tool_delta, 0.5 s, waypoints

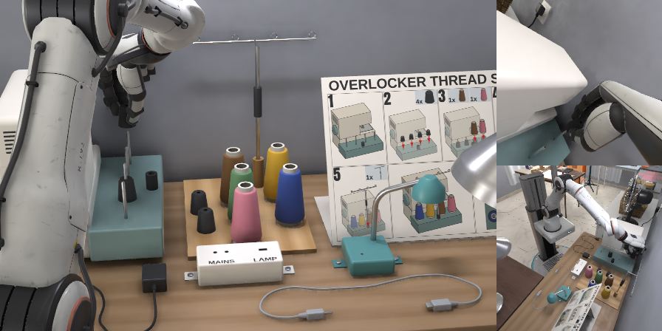R -240 570 1468, -6 96 26, -62 -24 75, 19, tips 22 44 176, 33 84 178, 8 86 178, -14 61 79, -31 59 72. Base. Camera 746, -1 43 90, 100 1 0

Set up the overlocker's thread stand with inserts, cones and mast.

R502494523502499501485t500514496i499495498m500491496r500500500l501500500 B500500500
